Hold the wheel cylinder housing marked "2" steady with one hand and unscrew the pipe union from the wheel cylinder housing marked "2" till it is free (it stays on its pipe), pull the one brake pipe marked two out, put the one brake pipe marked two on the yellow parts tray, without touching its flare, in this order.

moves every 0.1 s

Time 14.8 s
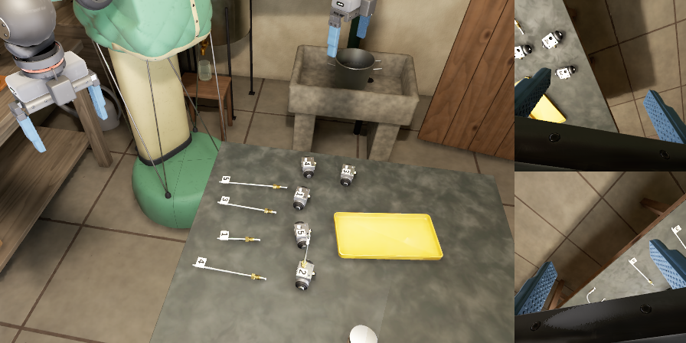C546 R422622384500600500569500573110e308563442 L557625465500600500569500573110e591588586

R500498502 L500499502
hold
R499498501
R497497500500501499500
R496497498500502498500
R495496497500503498500
R494496496500504498500
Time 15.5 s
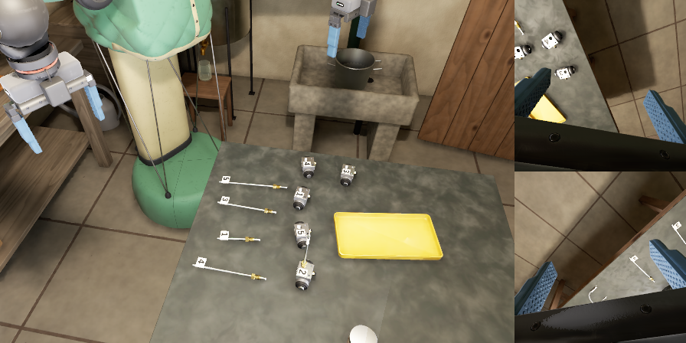C546 R420622382502600501571498571110e306565442 L557625465500600500569500573110e591588586

R493496494501504497500
R492496493501505497500
R490496492501506496500e499504499
R489496491501506495500 L500498502
R488495490501507495500
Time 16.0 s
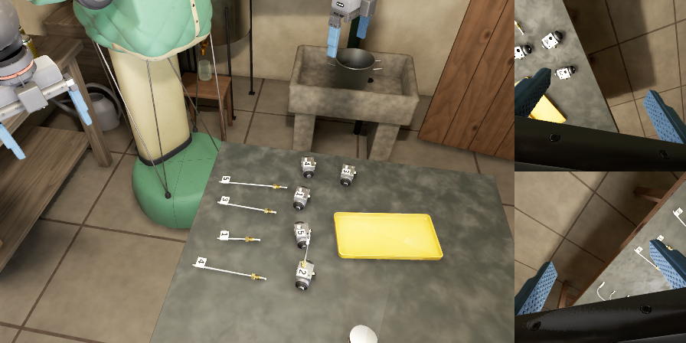C546 R416621377510600502577491563110e302571443 L557625465500600500569500573110e591588586

R488496490502507495500
R488496489503508494500
R488497487503508494500e497512498
R487498487503509493500e497512498
R486499486503509493500
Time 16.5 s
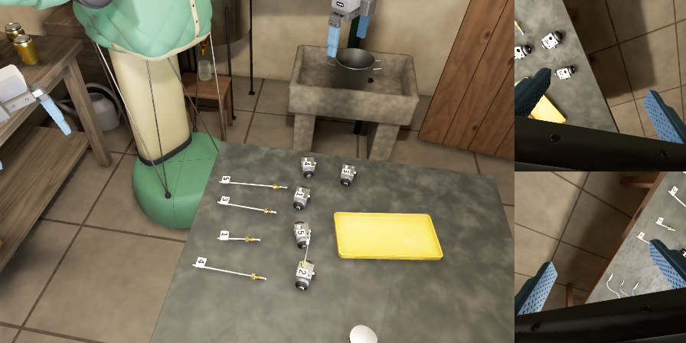C546 R409620369522598505584479550110e297582443 L557625465500600500569500573110e591588586

R486499486503509493500
R487501486504509493500
R488502486504510492500e498518497
R488503487505510492500e499517497
R489503487505509492500e500519496
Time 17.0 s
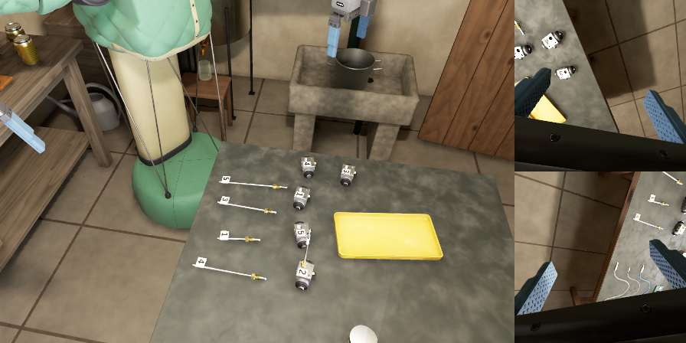C546 R403621360537593508587463532110e293594443 L557625465500600500569500573110e591588586

R492506486506509491500e502523494
R495506486506509491500e505528491
R496508486507508491500e508537488
R499509486507508491500e510542486
R502510487508508491500e513548485
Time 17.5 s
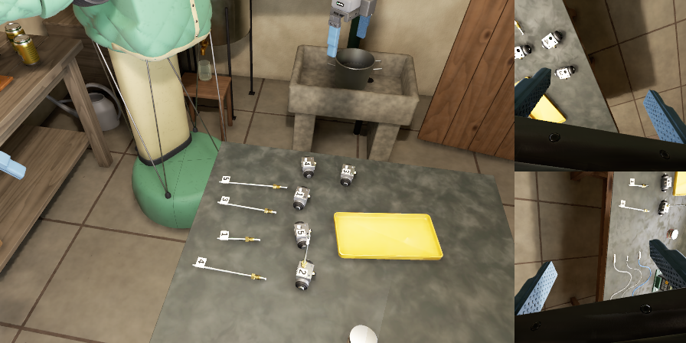C546 R402625350554583512583445512110e294605441 L557625465500600500569500573110e591588586

R505508487508507491500e516553482
R509508487508507491500e522555481
R514507487508507491500e527556480
R518507487508506492500e530549480
R520506487508505492500e532540480
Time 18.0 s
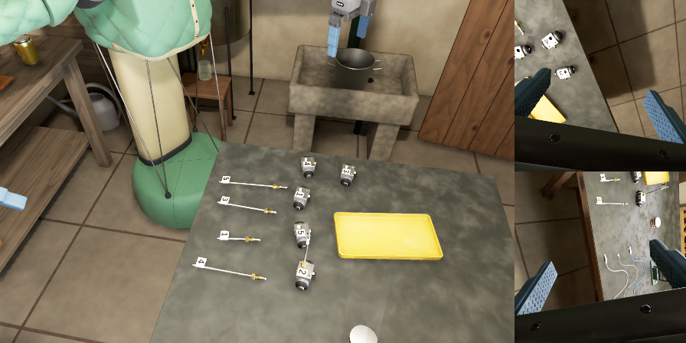C546 R407630342567572516574433493110e302625434 L557625465500600500569500573110e591588586

R523503487509504492500e535535480
R526504488509504493500e536530481
R530509489511505494500e539528480
R534517490513505496500e542527480
R538520491514504498500e545523480
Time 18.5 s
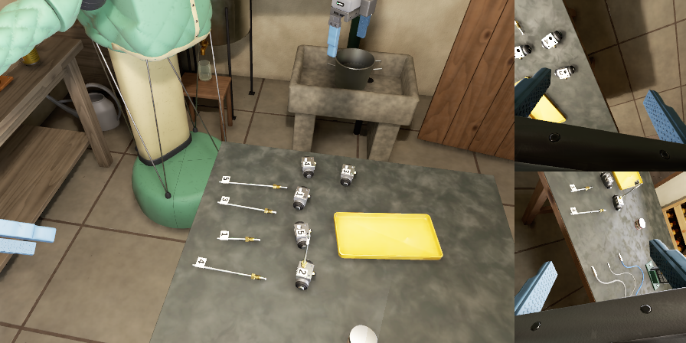C546 R424637333578558524563428470110e318638425 L557625465500600500569500573110e591588586

R541520493515504499500e546517480
R544517494515504500500e548514481
R544513496514503501500e549512483
R547511499513503501500e550510483
R547507500512503502500e549505485
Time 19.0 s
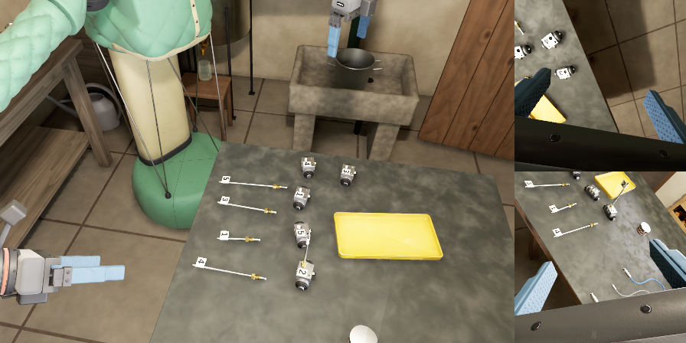C546 R448647329579550535561440448110e339644417 L557625465500600500569500573110e591588587

R546505501512502503500e551501485
R547504502512502503500e552499486
R547503503512503504500e551498488
R546501505511503506500e551495489
R544499506510502506500e551493491
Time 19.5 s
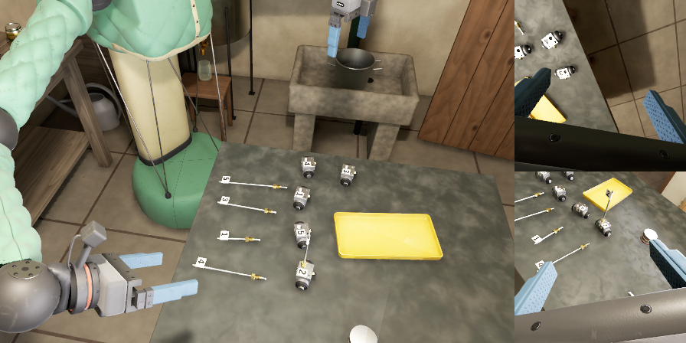C546 R474650330577547543562460433110e361642411 L557625465500600500569500573110e591588587

R542497507509502506500e550491492
R540495507509502506500e550490494
R537493507508502506500e548489496
R535492507507502506500e547487497
R533490507506503506500e545486497
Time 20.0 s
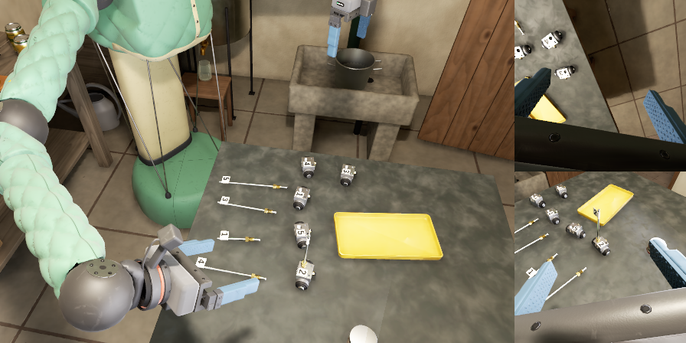C546 R496648333573548549564479426110e380636408 L557625465500600500569500573110e591587586

R531488507505503506500e543486499
R528488508504502506500e543487500
R524489507504502505500e540487501
R522489507503502505500e537486502
R519488506502502504500e536488502
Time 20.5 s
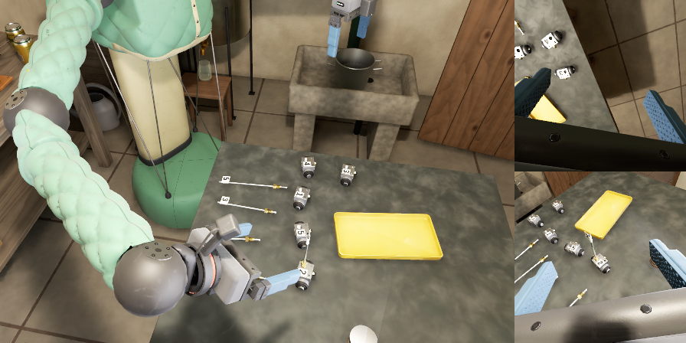C546 R510643335570551550562491422110e393628408 L557625465500600500569500573110e591587586

R517488506502502503500e535490502
R514490506502502503500e533489502
R511491505502501503500e531490504
R509492505501501502500
R507495504501501502500
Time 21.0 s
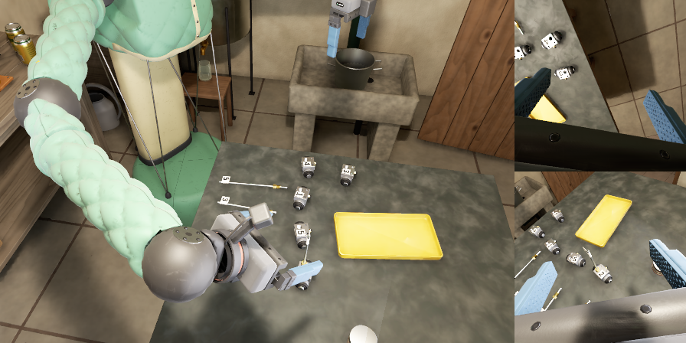C546 R518639338568554550560499420110e400624408 L557625465500600500569500573110e591588586

R505493503
R502496503
hold
hold
hold
R500500503 L500500502
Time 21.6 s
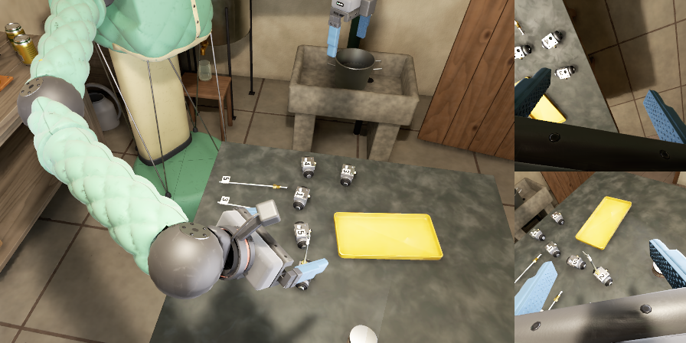C546 R520638338567554551560500420110e402622408 L557625465500600500569500573110e591587586

R500504503e521504503 L500505502e498510493
R500511502e521511503 L500512502e498518492
R500518501e521519503 L500519501e498525492
R500523502e520524503 L500523501e499528492
R500524502e519524503 L500525501e499528493
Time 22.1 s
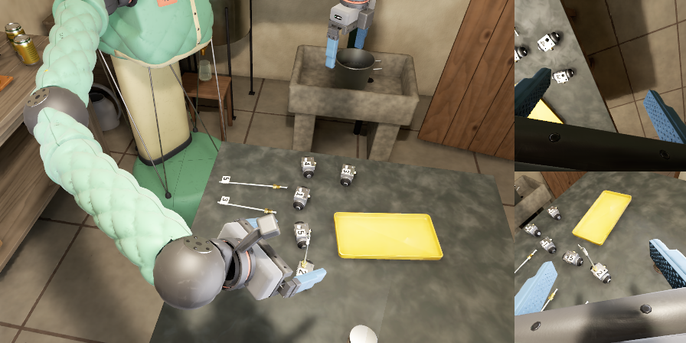C546 R520647338567554551560500420110e402630408 L557634465500600500569500573110e591596586

R500521503e519522503 L500522502e499526493
R499518503e519521503 L499519502e499525493
R499515503e519518503 L499515502e498522493
R499516502e520519503 L500516502e498523493
R499518502e520521503 L500519502e498526493
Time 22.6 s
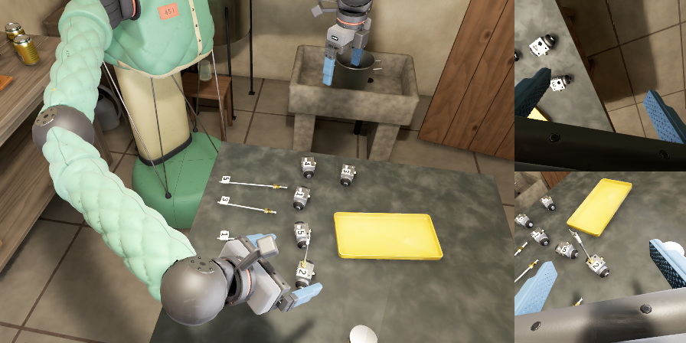C546 R520658338567554551560500420110e402642408 L557645465500600500569500573110e591607586

R500519502e520521503 L500520501e498527493
R500519502e520522503 L500520501e498526493
R500516502e519521503 L500516501e498525493
R500508502e519513503 L500508501e498517493
hold
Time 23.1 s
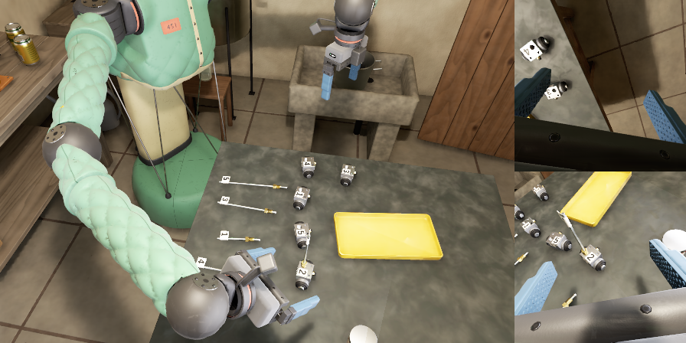C546 R520668338567554551560500420110e402652408 L557655465500600500569500573110e591617586

hold
hold
R500499502500500501500
R500499502
R500499502500500500460 L499499499499501500460
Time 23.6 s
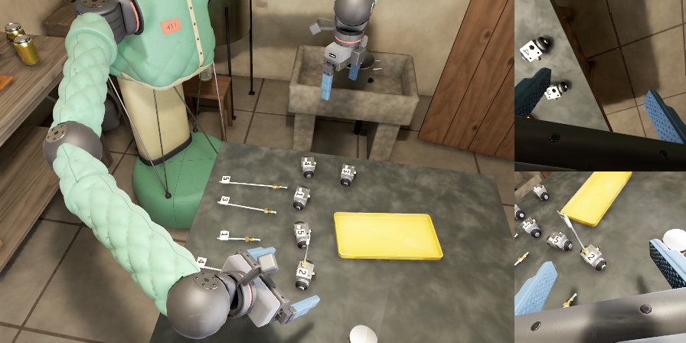C546 R520668338567554551560500420110e403651408 L557655465500600500569500573110e591617586

R499500503500500500460 L498500494498504499460
R500501504499499500460 L496501487497507497460
R500502503499499500460 L494502479496511496500
R501504504500499500480 L493503470494515495500
R501506504500498500500 L492505461492519494500
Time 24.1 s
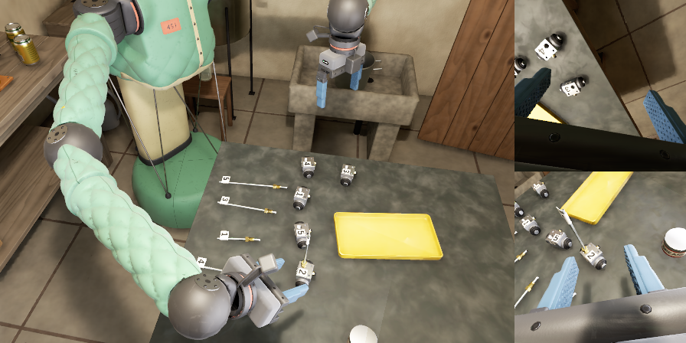C546 R520670338566555551561500421050e403652408 L555657455505600494580500560110e589618579

R501507505500498500500 L490505455489522494500e487509467
R502507505500498500500 L489506450487524495460e487512468
R501507506500497500500 L487506446486526495460e487519468
R502507506500497500500 L488507446486526496469e487523469
R501508505500497500500 L488507446486527498500e486526468
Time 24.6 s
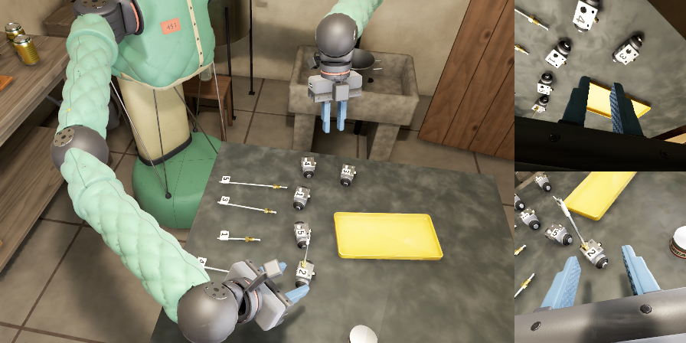C546 R522675340564554555565500424050e406654409 L549661427506595470598500518024e583624564

R501509506 L488506445485527499500e485531468
R501509506500498500500 L488506446485526500500e483533468
R501508505499497500500 L487507445485527502500e479538464
R502508505499497500500 L488506445485527504500e474541461
R502508506500497500500 L488508446485526505500e468540456
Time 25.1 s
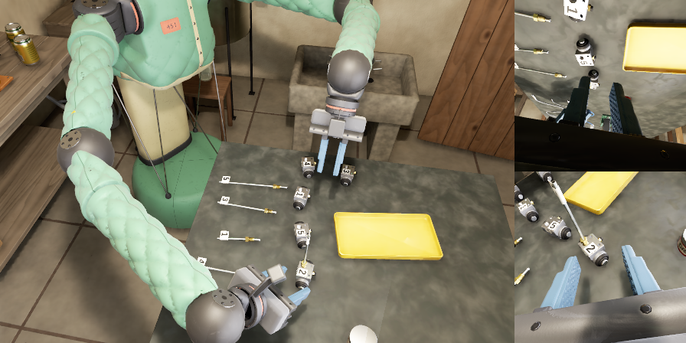C546 R522680341561555557569500427050e408656409 L542665396482584449595501467024e574639548

R501509507500497501500 L487510447486526506500
R501506505500498500500 L487511452488524507500
R500506505500498500500 L487516462490521507500
R500505505 L487520475492516505500
R501502505499499500500 L489520487494510504500
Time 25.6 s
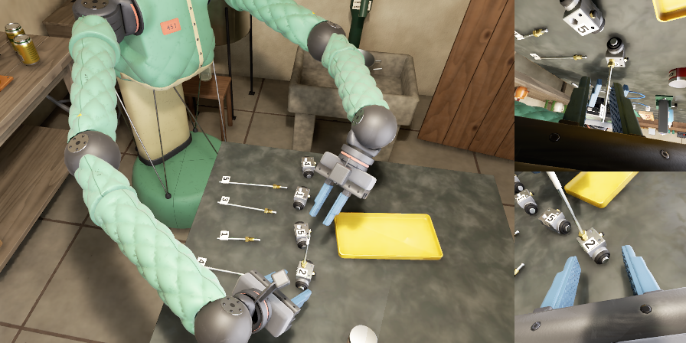C546 R523686343558555560572501430050e411658410 L536674372451570448573500431024e553654527

R501501505499499500500 L492516494496507503500
R500500504500499500500 L495510497498504502500
hold
R499499503
hold
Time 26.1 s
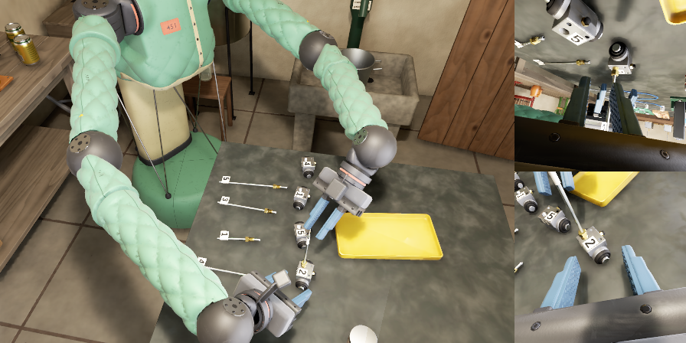C546 R523687344558555561573500431050e412659410 L533680369445567450568500426024e548659523

L499498502
R501500504500499500500
R503504508500497500500
R505509512500495500500
R507513515499494500500
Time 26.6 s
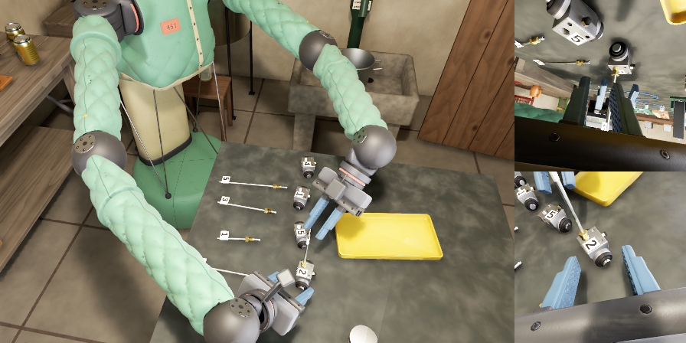C546 R525689346555554564576500434050e415660411 L533680369445567450568500426024e548659523

R508513516499494500500
R507510514500496500500
R505506510500498500496
R503504508
R501501506500500500460
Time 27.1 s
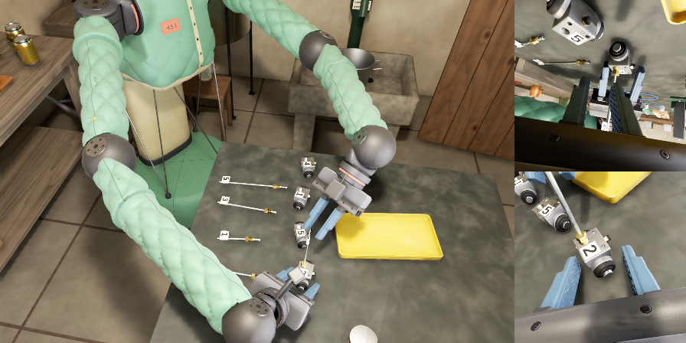C546 R529695351551555567580500440050e418663412 L533680369445567450568500426024e548659523

R500499504500500500460
R500499504500500500490
R500499504500500500490
R499499503500500500490
hold
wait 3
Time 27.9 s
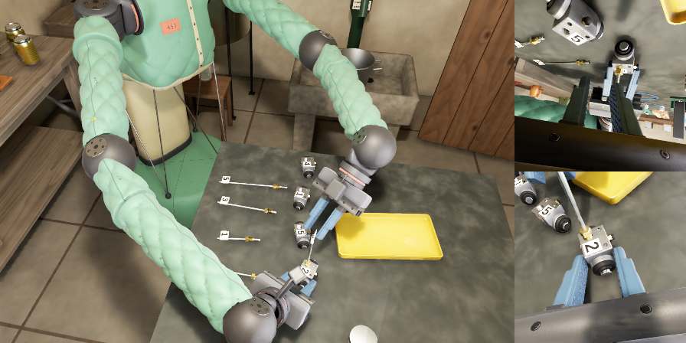C546 R529695351551554567580500440033e418663413 L533680369445567450568500426024e548659523

R497499504 L499498502
R495499505499501500500 L498499501
R492499505 L496500500
R489499506500502501500 L495501499
R488498508500502501500 L495502498
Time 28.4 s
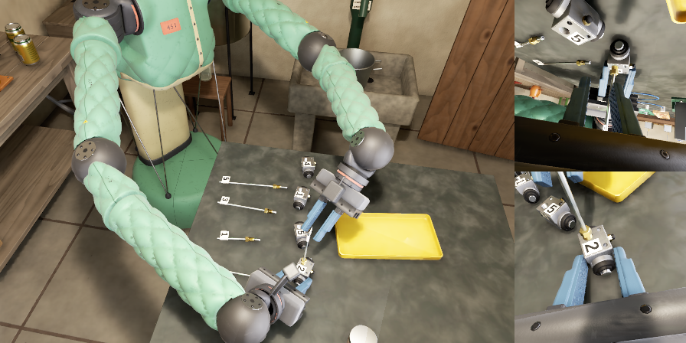C546 R527695352552555566579499439033e411665411 L532681369445567450568500426024e547659522

R487498508500502500500e490504499 L495502498
R489498507500502500500 L495502498
R491498506500501501510 L495502498
L494502498500500499500
L494502498
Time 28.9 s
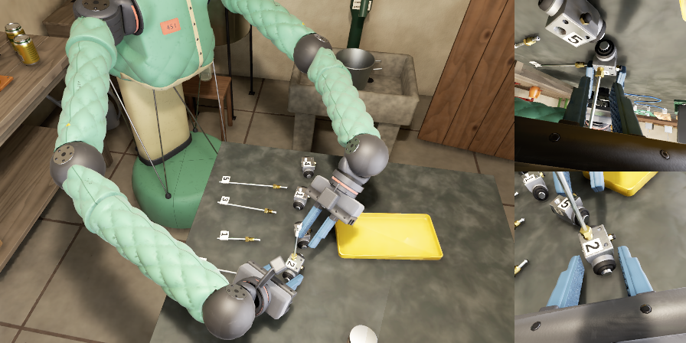C546 R522695355553555564577500436042e401666409 L529683366445567450568500426024e544660520

R500497503500495500500 L495501499
R501498504500490500500 L496501499
R503499505500488500500 L497500500
R502499505500489500460 L498500501
R500497505500493500460
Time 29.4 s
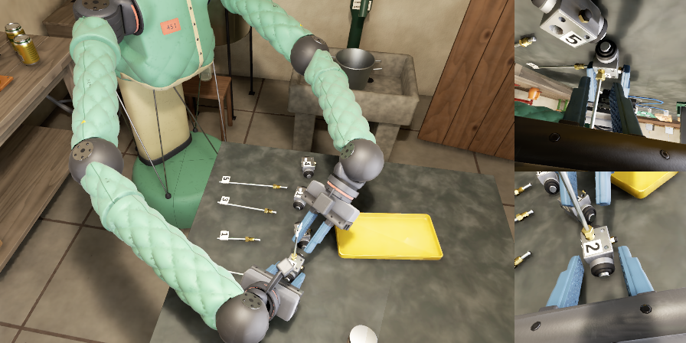C546 R522696356543554572586500449043e412664411 L527685364446567450568500426024e542660518

R499497503500497500460 L498497502
R498498502500500500460 Le485494490
hold
hold
hold
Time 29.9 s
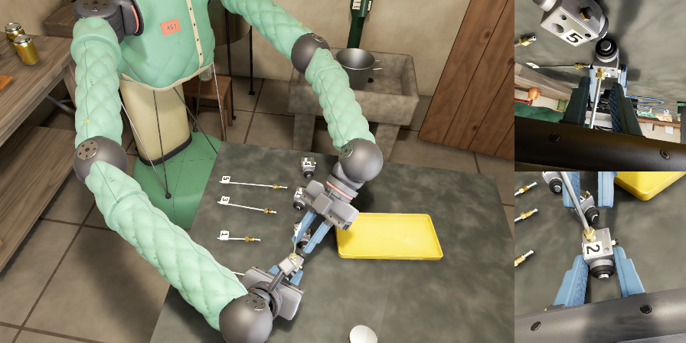C546 R522695356541554573587500451032e414664411 L527685364446567450568500426024e542659519

hold
hold
L499498502
hold
R499499502 L497499501499500500497
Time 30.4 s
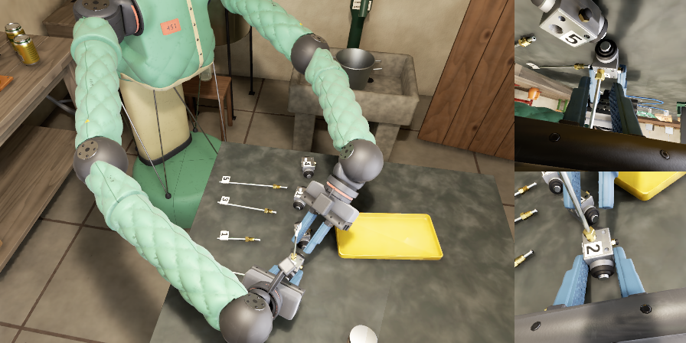C546 R522695356541554573587500451032e414664411 L527685364446567450568500426024e542659518

L494502498499500500497
R500499502 L491505495
L489506494
L492505495
L495502498
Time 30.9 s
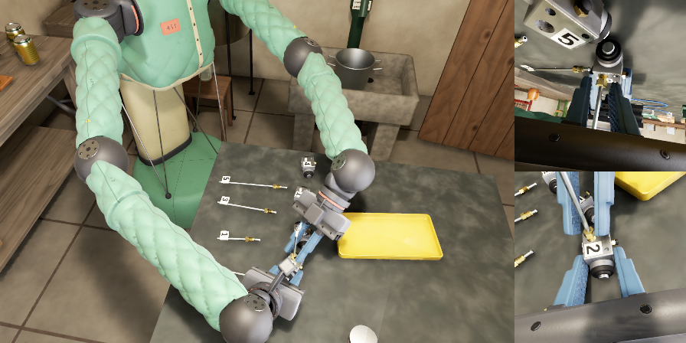C546 R522695356541554573587500451032e414664412 L522689360445567450568500426021e537660515

L497499501500499500479
L499498502
R500499503499500500500
hold
hold
hold
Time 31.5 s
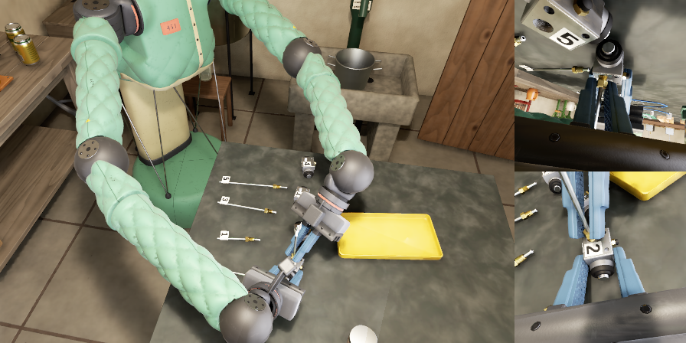C546 R522695356541554573587500451032e414664412 L522689360446567449568500427011e536660515

L500498502500495500500
L500498501500489500500
R500499503 L501498501499483500500
L501498500500479500500e512501509
L501498500500476500500
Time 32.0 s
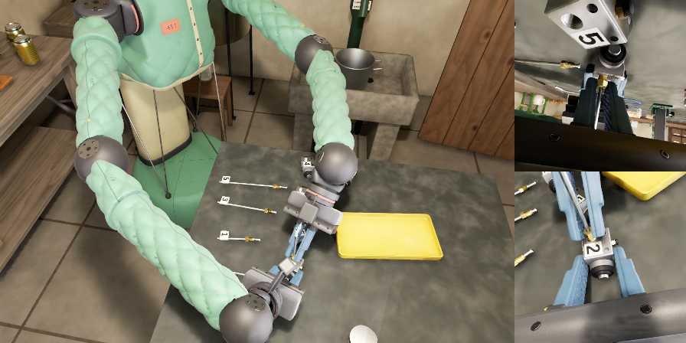C546 R522695356541554573587500451032e414664412 L523689360459567438583499445010e545661521

L501498501500475500500
R499499503 L501498502500476501500
L501498502500476501500
L501498502500476501500
L501498502500476501500e490483490
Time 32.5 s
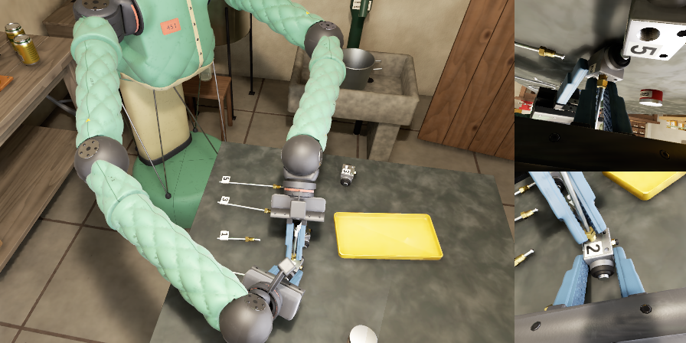C546 R522695356541554573587500451032e414664412 L523689359495566425600500493010e552653526

L501498502500474501500
L501498502501472501500
L501499502501466501500
L501499503500462501500
L501499503499460501500e449501467
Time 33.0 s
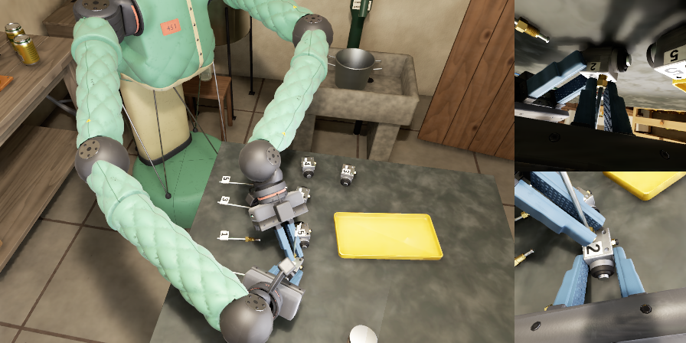C546 R522695356541554573588500452032e414664412 L525689360540566437585499553010e542643518

L501499503500461501500
R500499503 L500499503500469501500
L500498504499477501510
L500498503499488501500
R501499504 L499499503500496501500
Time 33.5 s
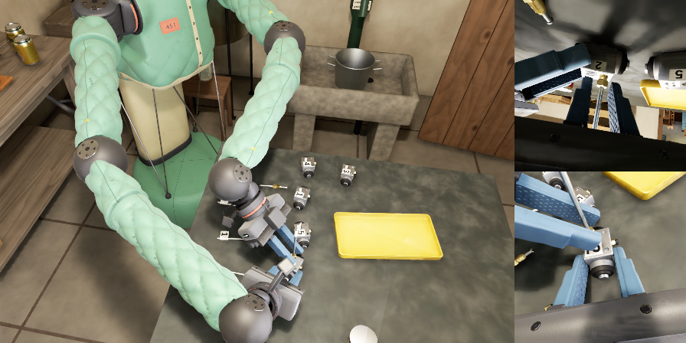C546 R522695356541554573587500451032e414663412 L525689360563566459555500584020e522643507

hold
R501499503 L500498502500501501500
L500498501500506500500
Re521502505 L499498501500513500500e509504504
R500499503 L499499500500523500500
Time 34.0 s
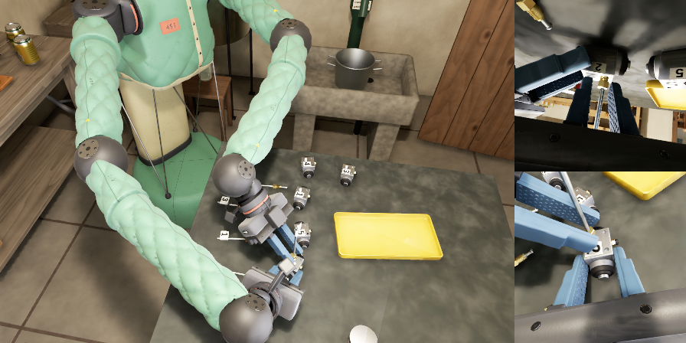C546 R522696356541554573587500451032e414664412 L524689360556566451566500575020e526642509

L499498500500533500500
L499499501500541501500e542514524
L498499501500544501500e536510523
L498498501499540500500
Re520502505 L497497501499534500500e511518508
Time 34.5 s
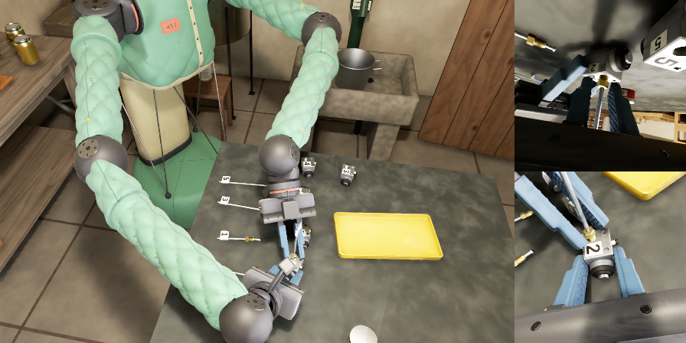C546 R522695356541554573587500451032e414664411 L524689359515567427598499519020e549644523

R499499502 L497499501500531501500
L498498501500528501500
L498498502500526500500
L498498502500526500500
L498498502499526500500
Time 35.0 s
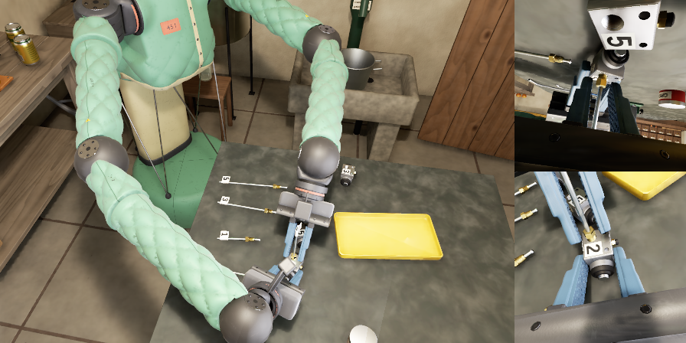C546 R522695356541554573587500451032e414664412 L523689359472567431593500462020e551655525

R500499502 L498499503499528500500
L499498503500526500500
L498498503500522500500
L498498503499517500500
L498498504499511500480
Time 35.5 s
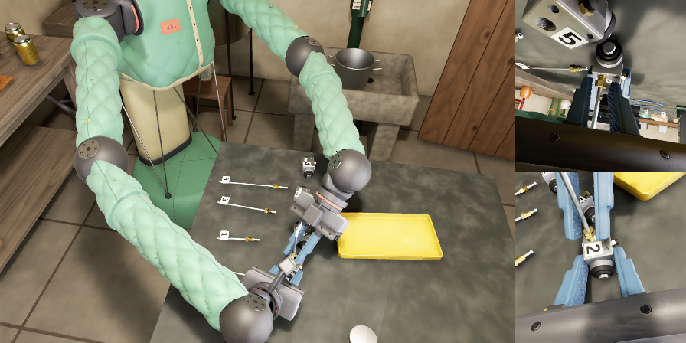C546 R522695356541554573587500451032e414664412 L522689360447566448570500428020e538660516

hold
L500497503500501500500
hold
hold
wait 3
L500495504
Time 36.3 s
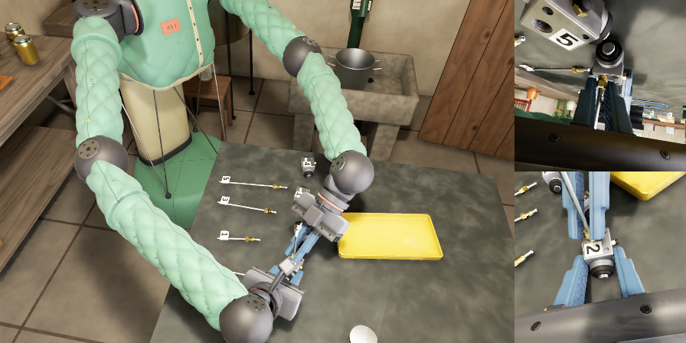C546 R522695356541554573587500451032e414664412 L522689360445567449568500427011e536659515

hold
hold
L500494503500495500500e493497496
L500495502500489500500e503500502
L501495502500483500500e510502506
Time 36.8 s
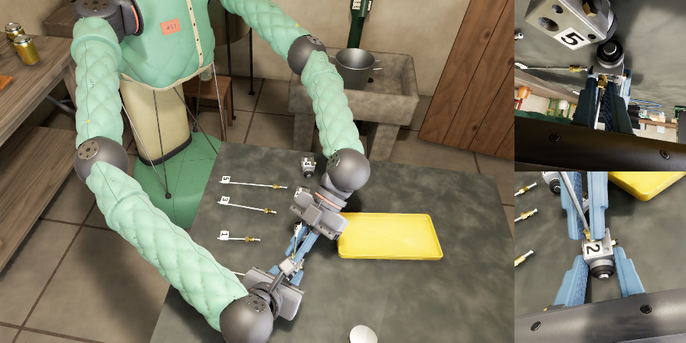C546 R522695356541554574587500451032e414664412 L522689360450567445574500432011e541659518

L502495502500479500500e513500510
L501495502499477500500
L501495502499475500500
L501495502500475501500
L501495502500476501500
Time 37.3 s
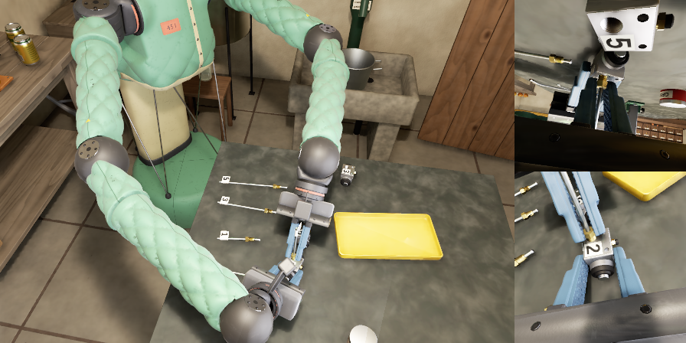C546 R522695356541554574587500451032e414664412 L523689359478567429595500470010e552653525

L501495502500476501500e493480493
L501495503500476501500
L501496503500474500500
R499500502 L501496503500472500500
L501496503500468501500e470493478
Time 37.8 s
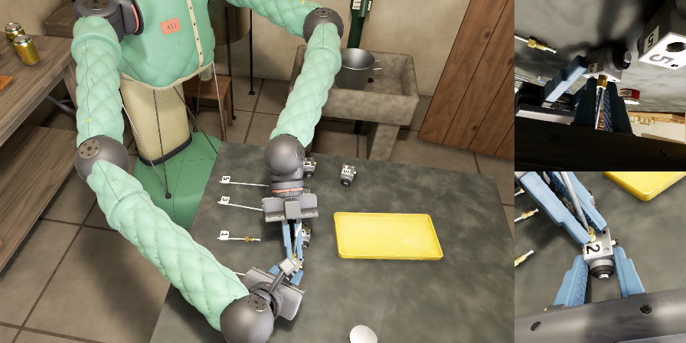C546 R522695356540554574588500452032e415664412 L524689359514567427598499518010e549641523

L501496503500463501500e459495472
L501496503499461501500e450501467
L501496504499460501500e441505465
L501496504499467500500
L500496504499477500510
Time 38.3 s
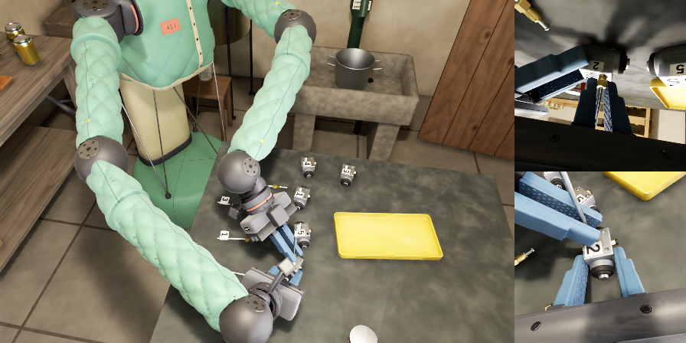C546 R522695356541554574588500452032e415664412 L525689360557567452564500577010e527637509

L500496504499487501500
R501499504 L499496504500495501500
L499496504500499500500
L500499502500501500500
L501499501500505500500
